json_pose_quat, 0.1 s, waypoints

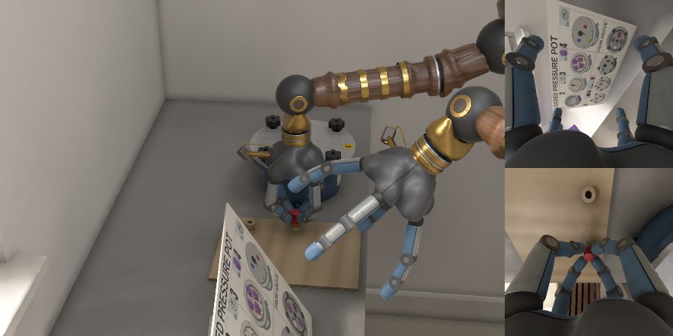R 561 -264 54, 0 0 -100, -86 -50 0, 23, tips 0 -23 175, 20 0 174, 0 19 174, -19 0 174. L 556 150 291, 64 -9 -76, -54 -76 -36, 195, tips 0 110 179, 110 0 179, 0 -110 179, -110 0 179. Base. Camera 810 1204 1078, -9 -85 -52, -99 12 -2
{"right": {"position": [0.561, -0.264, 0.054], "rotation": [0.001, 0.867, -0.498, 0.000], "gripper": 0.023, "thumb": [0.000, -0.023, 0.175], "index": [0.020, 0.000, 0.174], "middle": [0.000, 0.019, 0.174], "ring": [-0.019, 0.000, 0.174]}, "left": {"position": [0.556, 0.150, 0.291], "rotation": [0.079, -0.876, 0.339, -0.335], "gripper": 0.195, "thumb": [0.000, 0.110, 0.179], "index": [0.110, 0.000, 0.179], "middle": [0.000, -0.110, 0.179], "ring": [-0.110, 0.000, 0.179]}, "base": [0.000, 0.000, 0.000]}

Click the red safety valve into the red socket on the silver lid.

{"right": {"position": [0.561, -0.263, 0.053], "rotation": [0.000, 0.869, -0.494, 0.000], "gripper": 0.039, "thumb": [0.000, -0.028, 0.179], "index": [0.028, 0.000, 0.180], "middle": [0.000, 0.028, 0.180], "ring": [-0.028, 0.000, 0.180]}, "left": {"rotation": [0.077, -0.877, 0.338, -0.332]}, "base": [-0.001, 0.000, 0.000]}
